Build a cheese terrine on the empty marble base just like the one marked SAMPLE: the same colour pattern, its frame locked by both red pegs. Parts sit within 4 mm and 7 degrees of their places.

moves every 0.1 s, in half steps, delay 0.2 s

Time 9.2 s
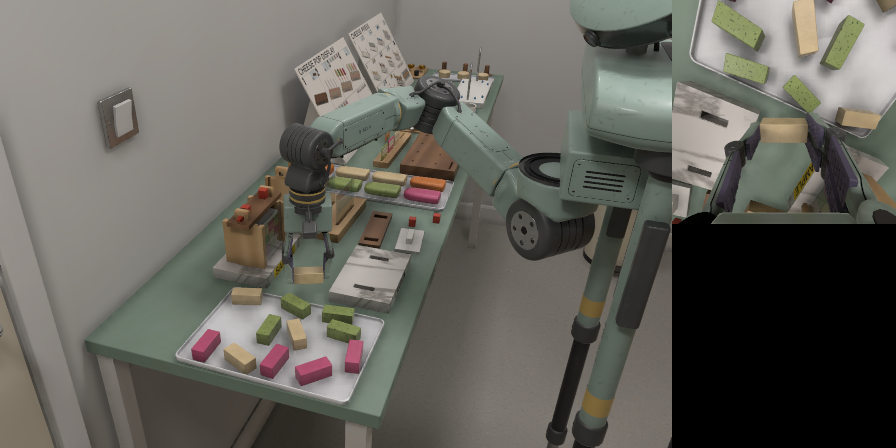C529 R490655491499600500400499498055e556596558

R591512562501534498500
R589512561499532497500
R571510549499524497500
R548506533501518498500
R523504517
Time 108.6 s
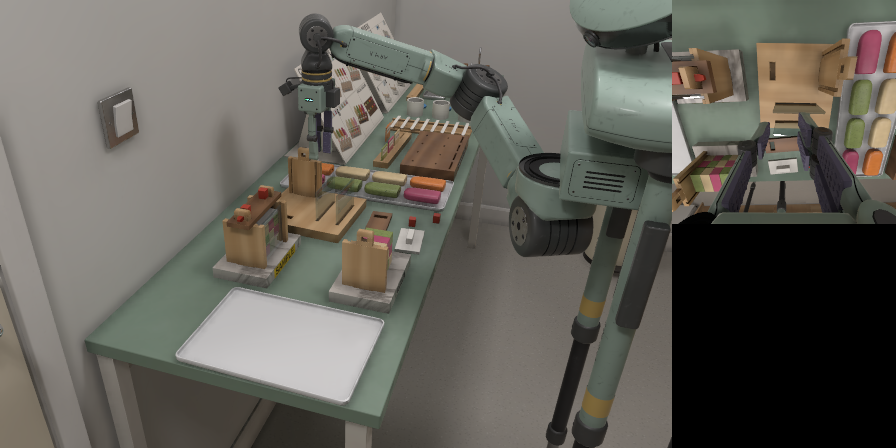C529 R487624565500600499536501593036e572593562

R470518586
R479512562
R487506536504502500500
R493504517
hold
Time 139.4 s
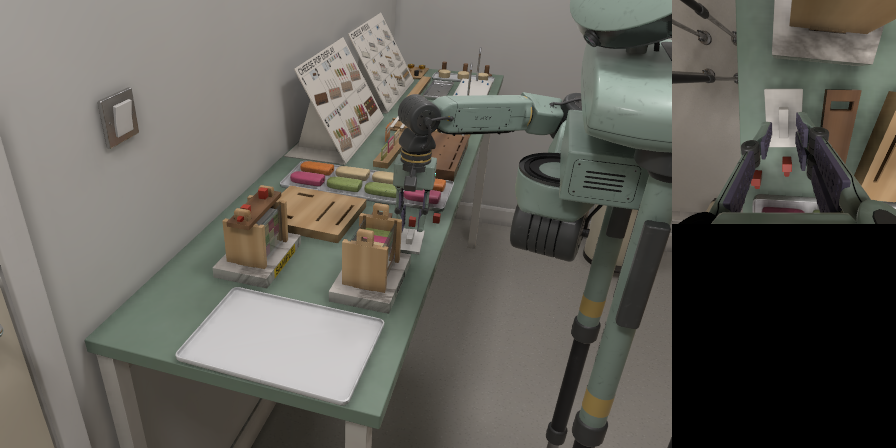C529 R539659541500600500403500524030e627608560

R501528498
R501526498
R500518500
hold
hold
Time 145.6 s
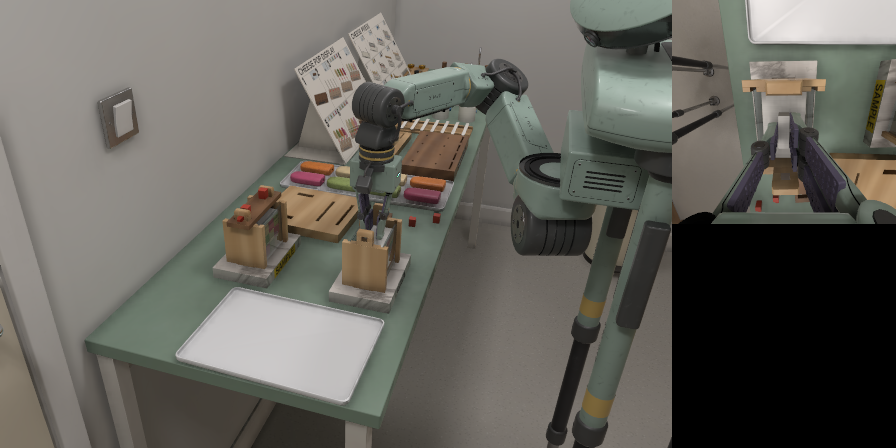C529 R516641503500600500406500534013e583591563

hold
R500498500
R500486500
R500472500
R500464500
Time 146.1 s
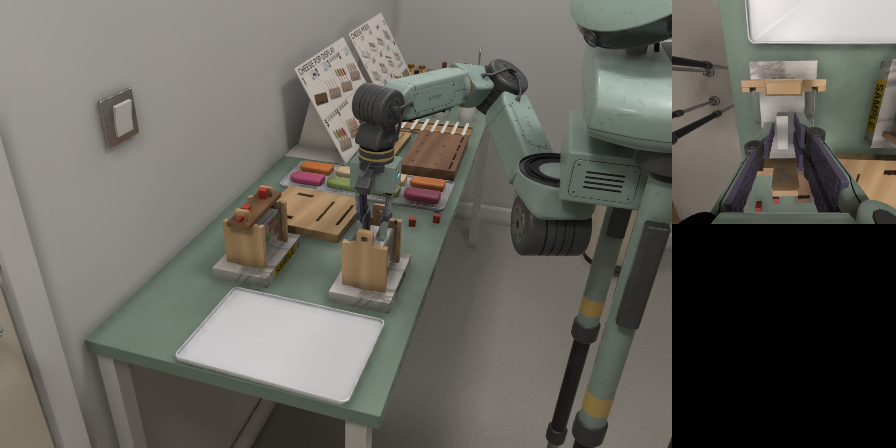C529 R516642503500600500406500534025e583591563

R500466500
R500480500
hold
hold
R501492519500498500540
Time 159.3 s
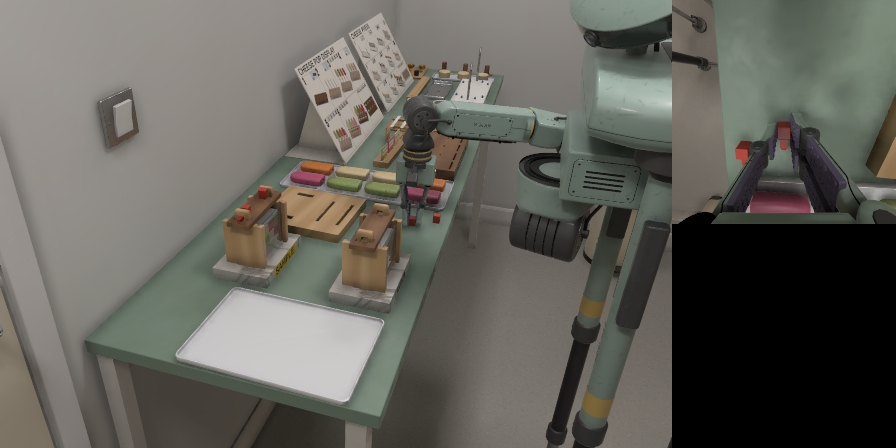C529 R543664561500600500403500525015e632616559

R478412453e474420493
R477412451498502499500e468438496
R477414451498502499500
R475416447498502499500
R472428436498504499500e452460503
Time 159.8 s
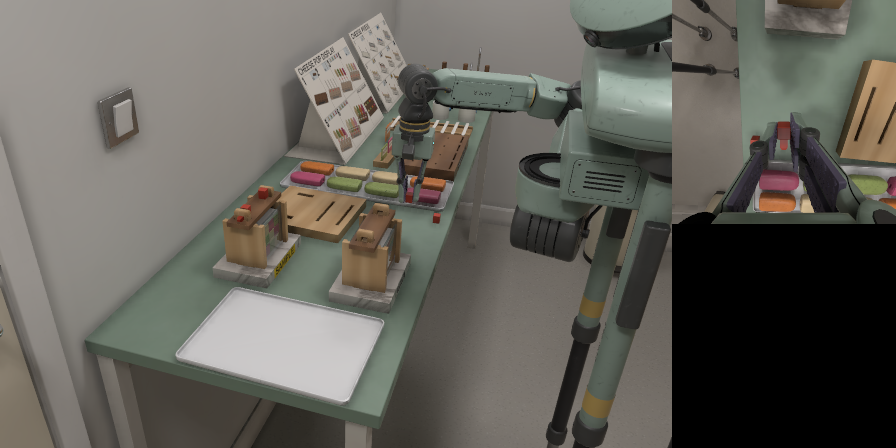C529 R538642550500600501403500526015e625596558

R466444426e443470507
R460466416498504499500e433480513
R457484409e418496520
R456494407499504502500e416492515
R456500407499504502500e412494510
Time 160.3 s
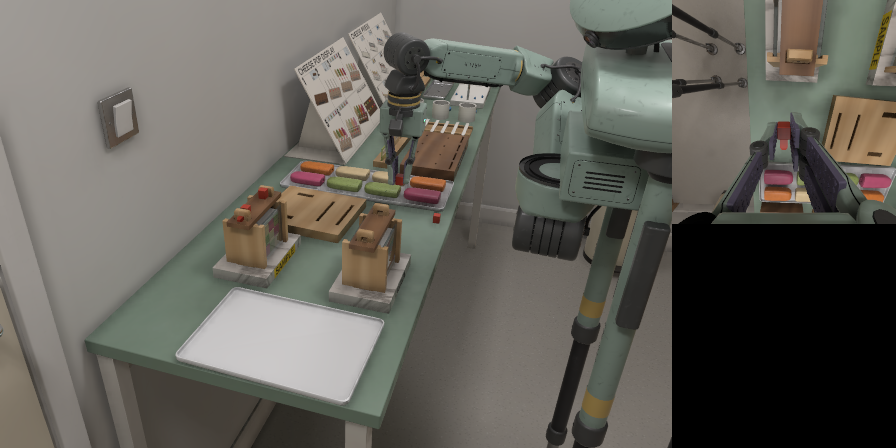C529 R530627533501600500404500529015e613588559

R458508408e408496506
R459516413497502501500e417488497
R474526444e450490495
R490532476499502502500e481504501
R497522496
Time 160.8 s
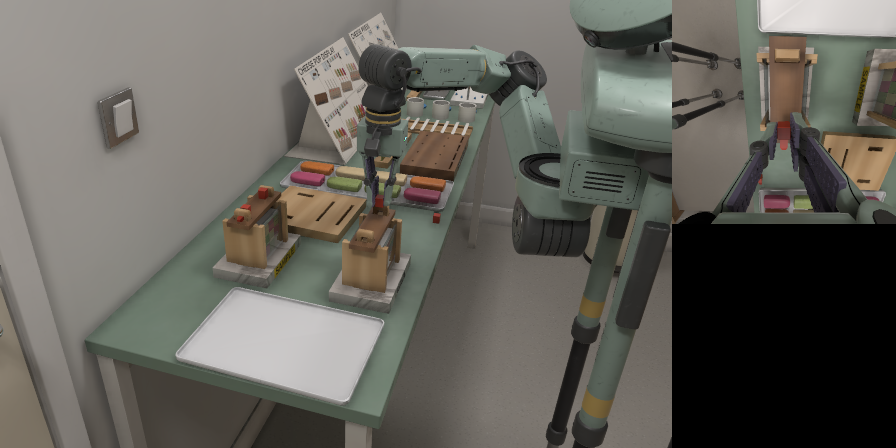C529 R517629507501600500405501531015e587585560

R499508502
hold
R500500500
hold
hold
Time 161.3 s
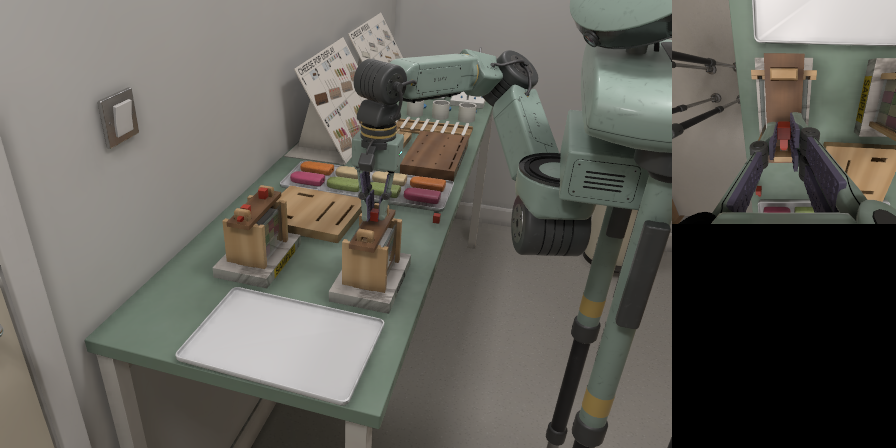C529 R517632505500600500405500532015e587586561

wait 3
R502506501
R501510503
R500510504
R502506505
R504502509
R506500510
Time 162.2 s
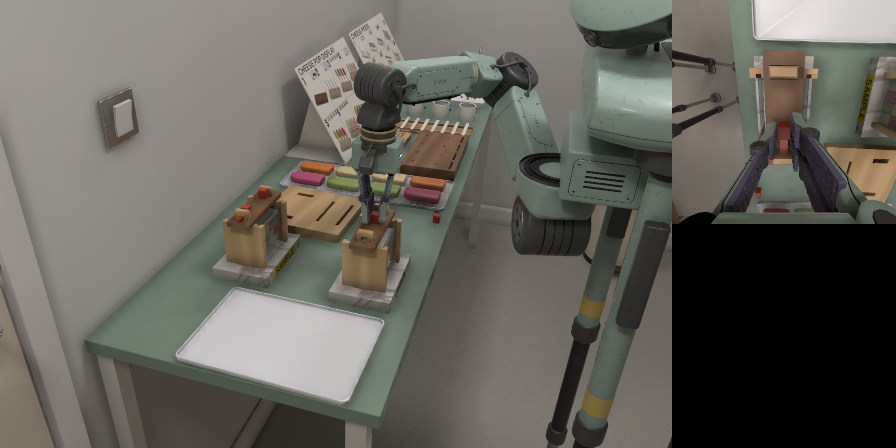C529 R517634506500600500405500532015e587587561

R503500511
R502500508
R502500505
hold
hold
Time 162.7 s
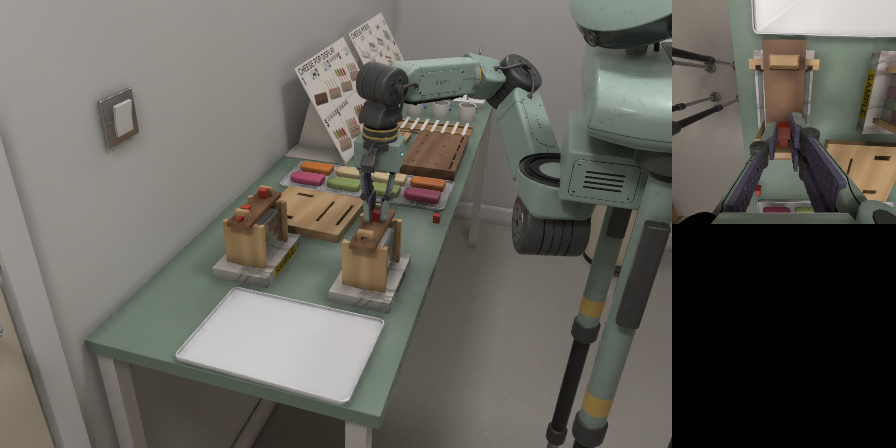C529 R518634508500600500405500532015e589588562

hold
R500500500498500499510
R500500500498500499508
hold
hold
R498500495
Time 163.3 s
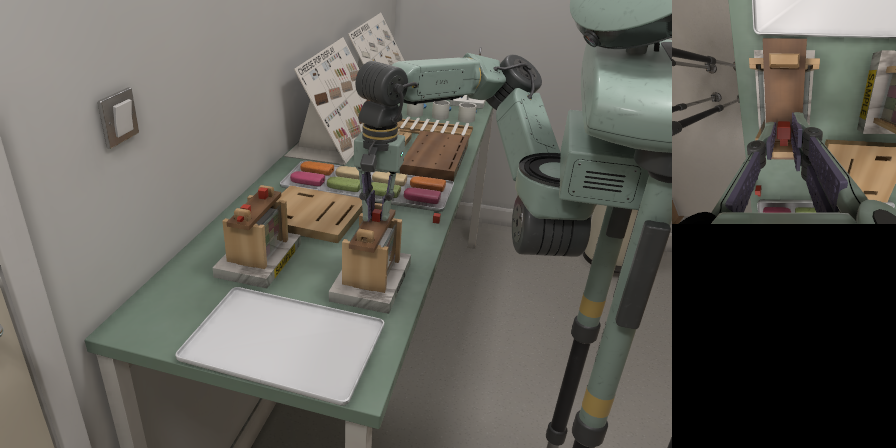C529 R518634509500600499405500532024e589589562

R495500484
R492500477
R492500477
R485500485
R476500498e475504500
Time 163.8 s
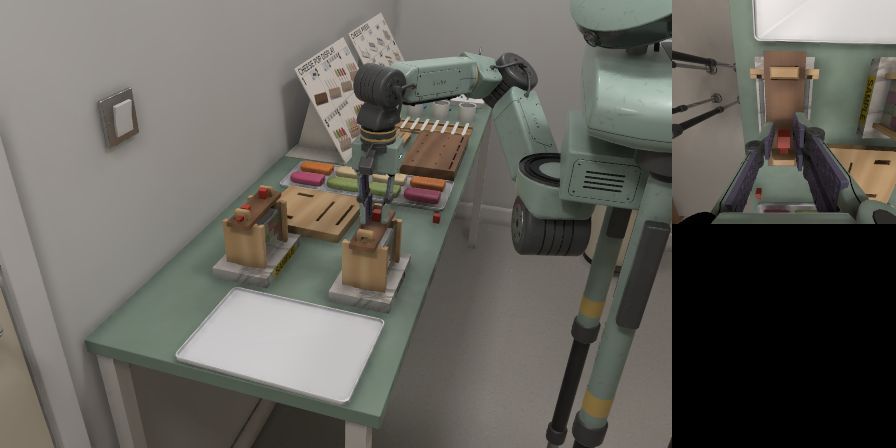C529 R517634505500600499405501532024e587587561

R476500510e476520507
R487500516e484530512
R499500518e499524511
R505500519
R506500517
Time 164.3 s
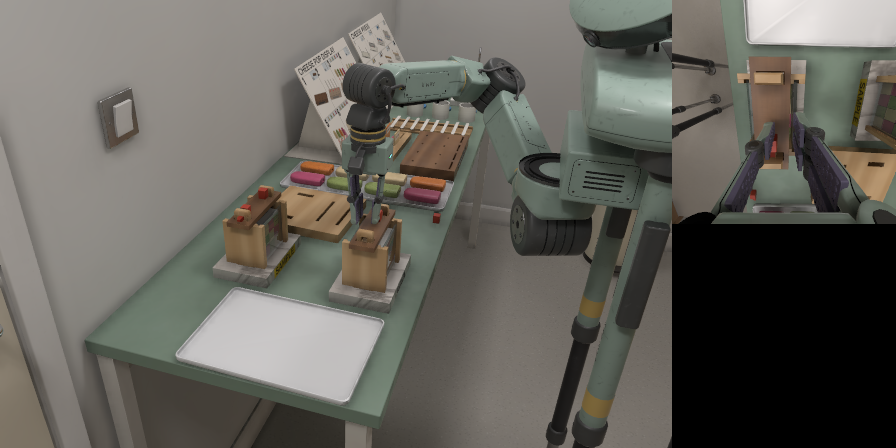C529 R513634507500600499405501532024e581591563

R506500515
R502500508
hold
hold
R500500500502500501506
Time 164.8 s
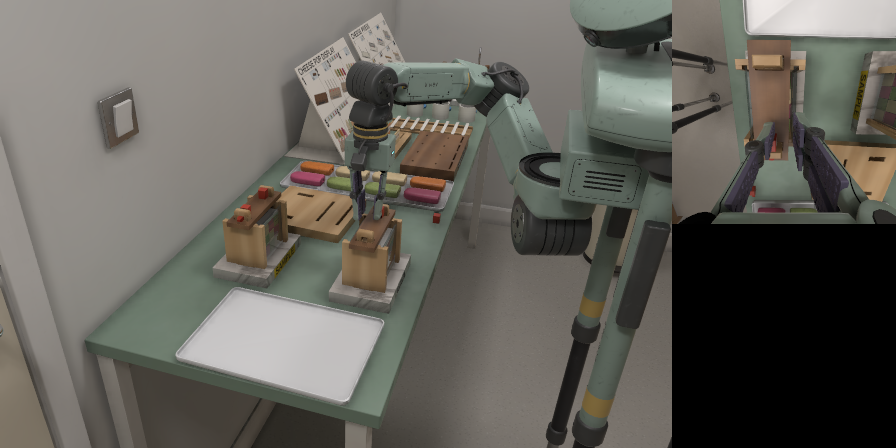C529 R514634510500600499405500532023e584593564

hold
hold
hold
R500496500
R501478498
R503462502
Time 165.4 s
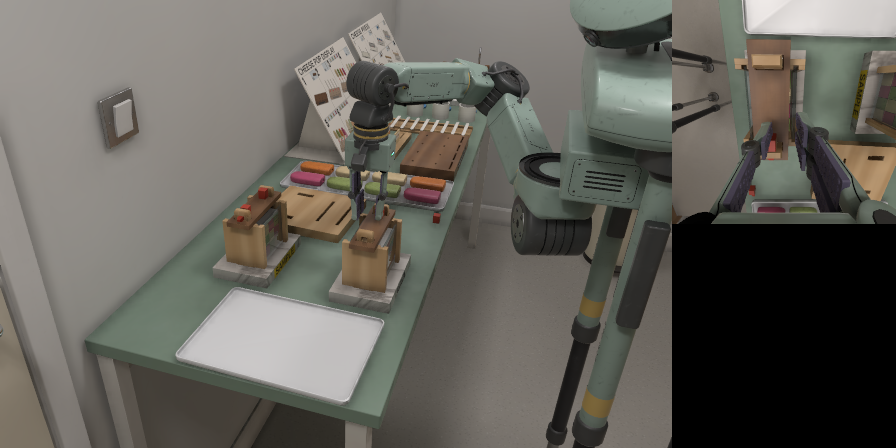C529 R514634510500600500405500532030e584592564

R525462530
R548476561
R562488578e596518505
R562500578e602508493
R559518574e604508487
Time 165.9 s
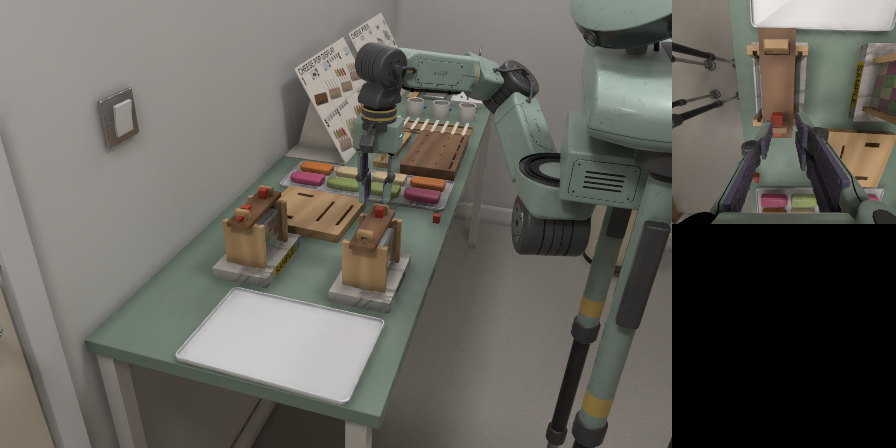C529 R521627518499600500405499532030e597593564

R558536573e598516484
R553552569e592514478
R553562566e587518475
R550566562e574526477
R547564560e570516473
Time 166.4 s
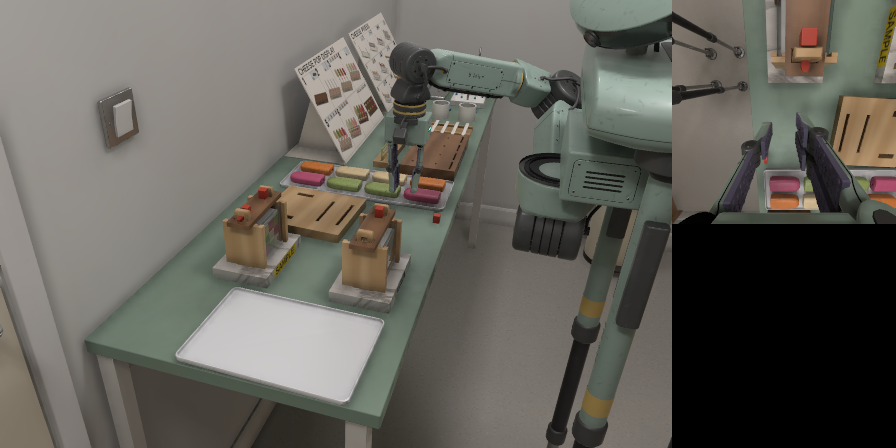C529 R536635538500600499405500532030e623598559

R548564561e564520472
R550564562e557534477
R551562565
R549552564
R541536550
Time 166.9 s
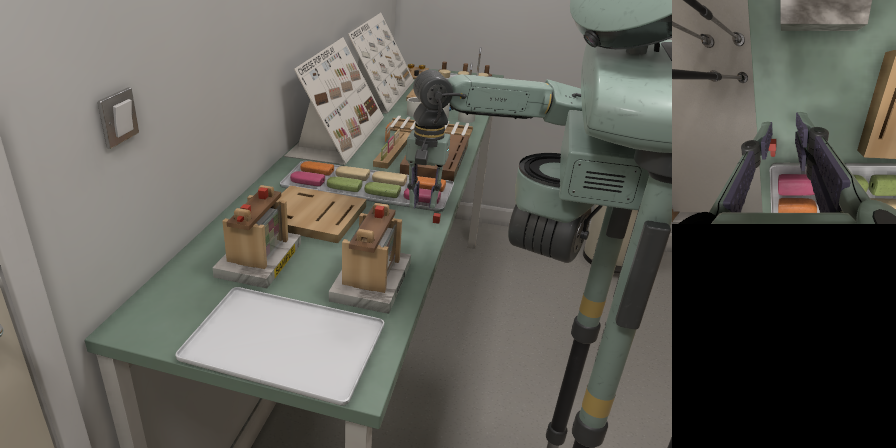C529 R549653555500600499405500532030e640607553

R528518536
R514508519
hold
hold
hold
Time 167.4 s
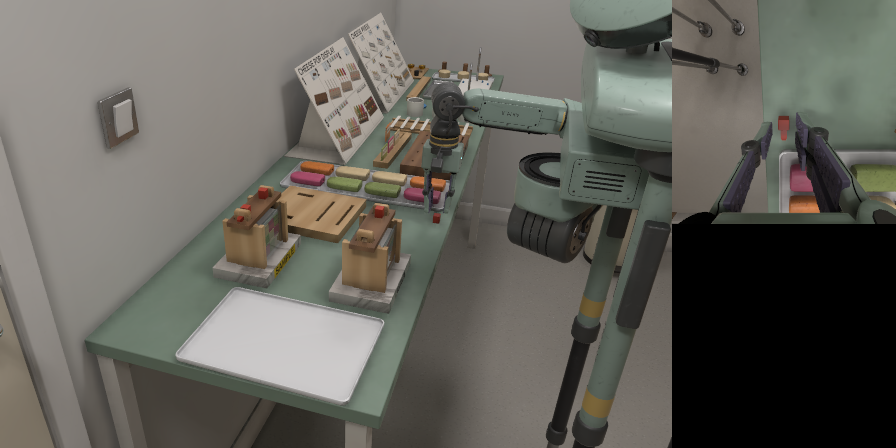C529 R557660565500600499405500532030e646612550

hold
hold
hold
R500512500
R502526501500498500500
R500532500
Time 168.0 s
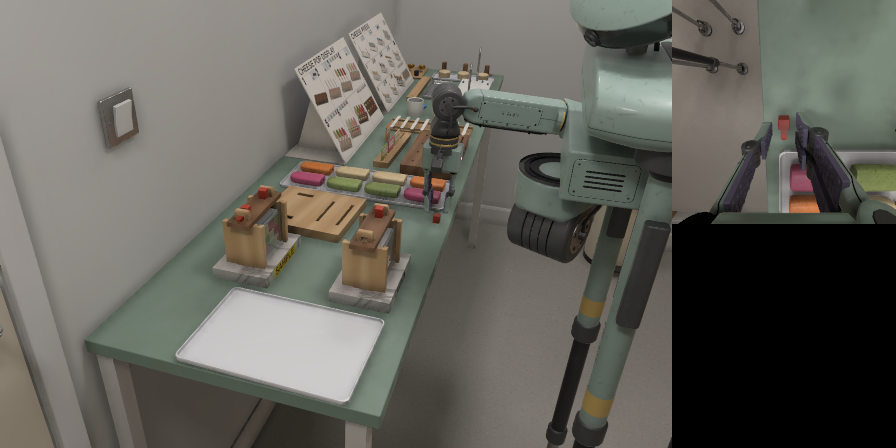C529 R557661565500600500405500532030e646612550

R500528500
R500518500
hold
hold
hold
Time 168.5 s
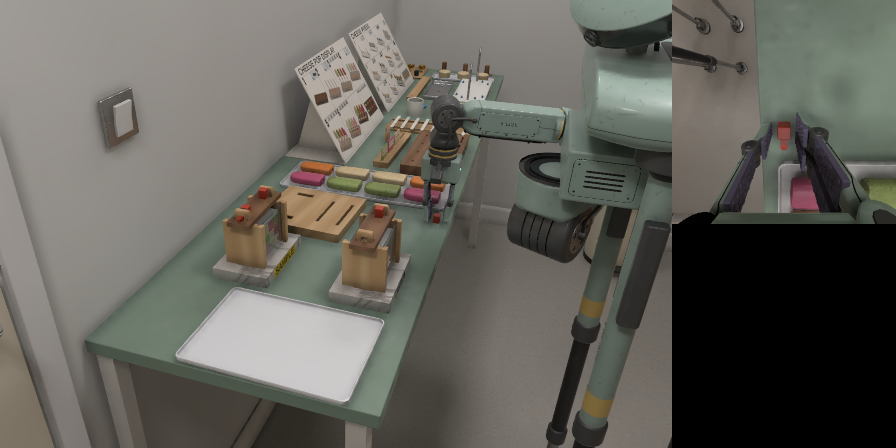C529 R557667565500600500405500531030e646615550

R500498500500500500481
hold
R500500500
hold
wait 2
R500490500500500500494
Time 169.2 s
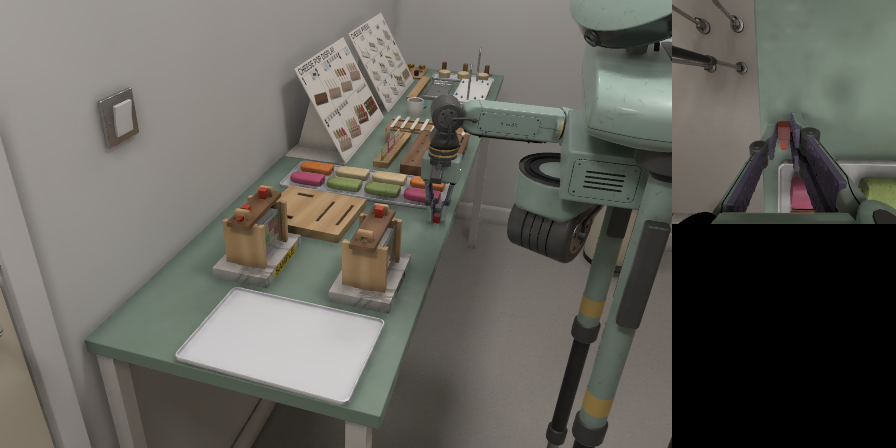C529 R557667565500600500405500531016e646615550

R498472499
R488454489501518498500
R472446468500546500500
R457444453500564500500
R452444450498572499500
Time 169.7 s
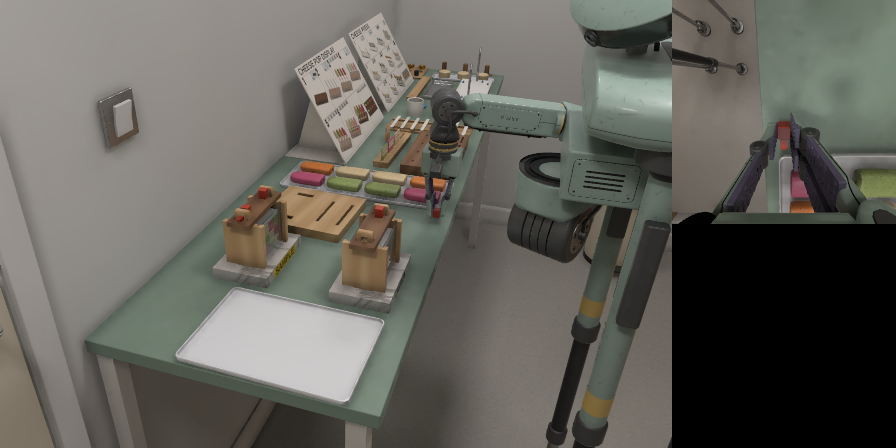C529 R557661564500600500407500536015e645611550

R454446451498572499500
R455448450499572502500
R453448449499574502500e457452503
R453450449499574502500e450476516
R457454451500574500500e445494524
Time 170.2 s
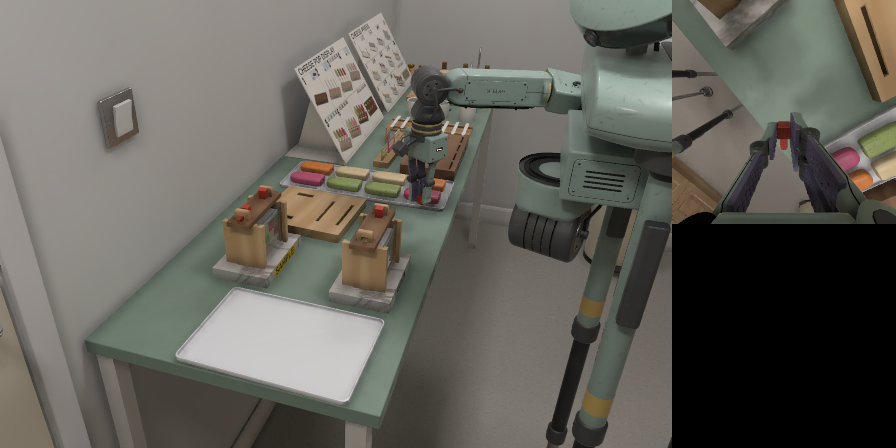C529 R543645550501600500453500589015e631591552

R459458450500574500500e441502529
R462464449497574501500e445494520
R465468448497574501500e446490515
R466472449500574500500e442498518
R466476449500574500500e436506520
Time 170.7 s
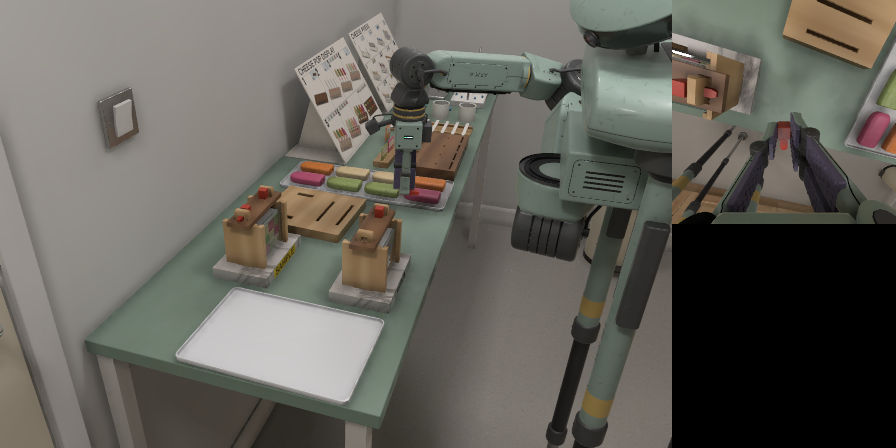C529 R532633536500600500520500598015e617588558

R469480448500574500500e439502514
R472482448500574500500e445492508
R474482449500574500500e443494507
R472484448499574502500e446490502
R474488449499574502500e449486497
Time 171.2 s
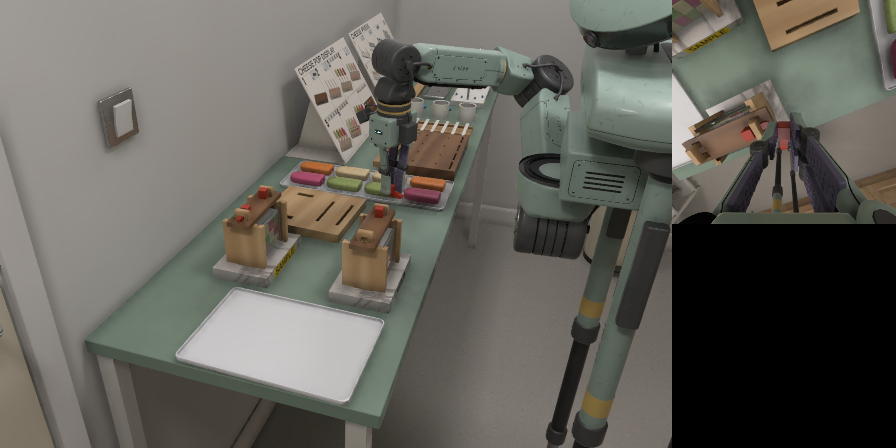C529 R524627523500600500573500568015e604588561

R475492447500574500500e449482492
R476502445498574499500e452482492
R478518444498574499500e453490494
R485532453499564502500e467490493
R491538463499548502500e478494495
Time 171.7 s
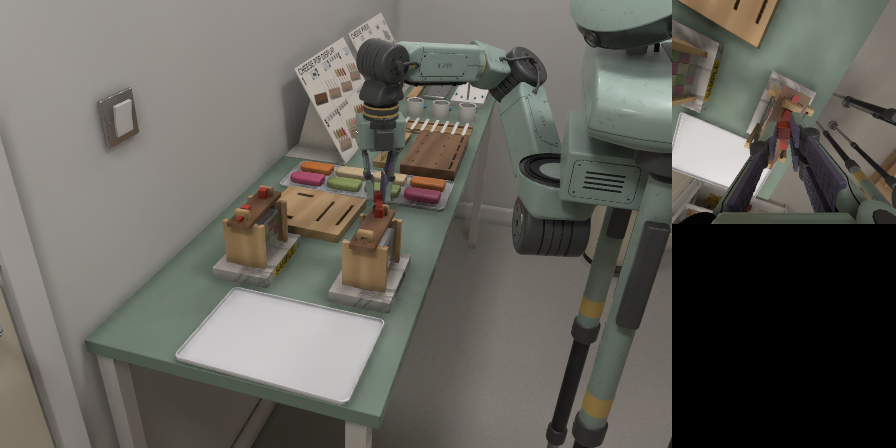C529 R517625509500600500600500505015e589583559

R497530477500530500500e480508503
R499514490e483520509
Re491518509
hold
R500500500
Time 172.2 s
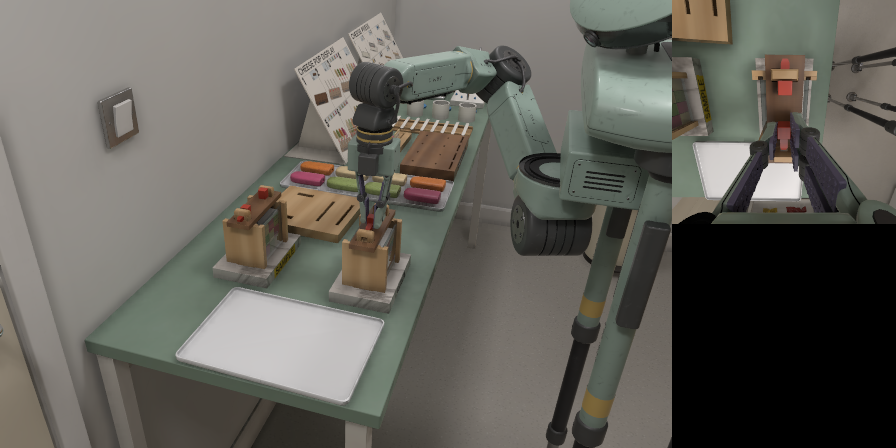C529 R515632500500600500595500468015e581585560

hold
hold
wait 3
R501506498
R499510497
R498510495
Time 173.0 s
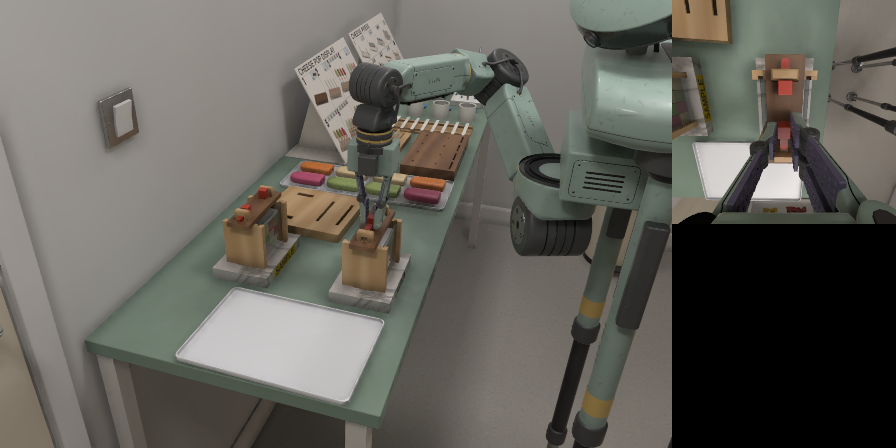C529 R515632500500600500595500468015e581585560

R499506493
R498502492
R497502489
R495502488
R496502491
